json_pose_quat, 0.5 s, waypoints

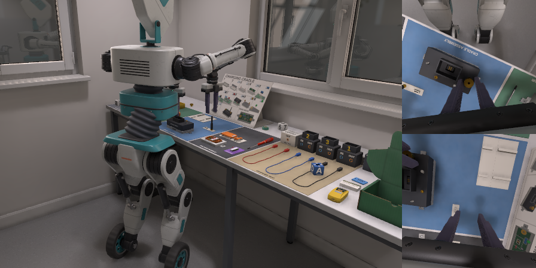R 434 -173 101, 0 0 -100, 91 -41 0, 48. L 325 22 73, 0 0 -100, -14 99 0, 31. Base. Camera -1330 -955 614, 85 41 -32, 44 -90 2
{"right": {"position": [0.434, -0.173, 0.101], "rotation": [0.001, 0.841, 0.542, 0.002], "gripper": 0.048}, "left": {"position": [0.325, 0.022, 0.073], "rotation": [0.001, -0.072, 0.997, -0.001], "gripper": 0.031}, "base": [0.000, 0.000, 0.000]}

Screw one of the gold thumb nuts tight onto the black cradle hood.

{"right": {"position": [0.434, -0.174, 0.101], "rotation": [0.001, 0.841, 0.542, -0.002]}, "left": {"position": [0.325, 0.023, 0.074], "rotation": [0.000, -0.572, 0.820, -0.001]}}
